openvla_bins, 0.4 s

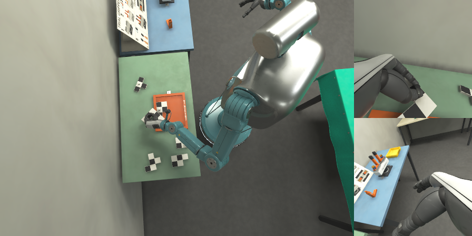R 382 -628 1318, -77 34 54, 1 -84 55, 96, tips 15 -12 123, 21 106 124, 4 106 125. L -171 -15 1360, -34 -53 78, 89 -44 9, 3, tips 15 -32 124, 16 -55 126, 7 -44 66. Base. Camera 1399, -1 -22 -98

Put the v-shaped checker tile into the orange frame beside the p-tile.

128 128 128 128 128 128 255 128 128 128 128 128 128 128 128 128 154 92 136 125 141 184 0 128 128 128 128 128 128 128 128 128 128 128 128
